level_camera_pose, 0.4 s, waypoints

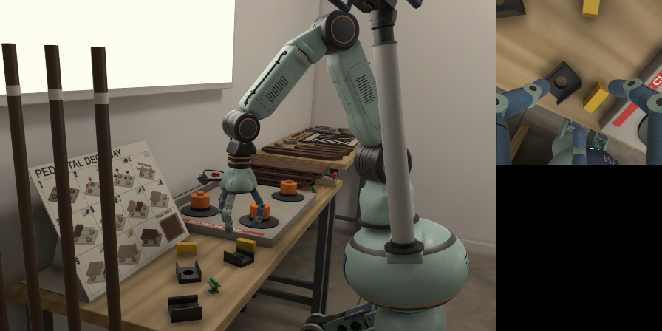R -12 405 1128, -1 100 0, 36 0 93, 76, tips 0 -46 146, 39 23 146, -40 23 146. Base. Camera 499, 1 22 98, 100 -5 0
R497601532499600500536500593076t500500500i500500500m500500500 B500500500

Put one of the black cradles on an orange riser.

R501607524500600499521501598076
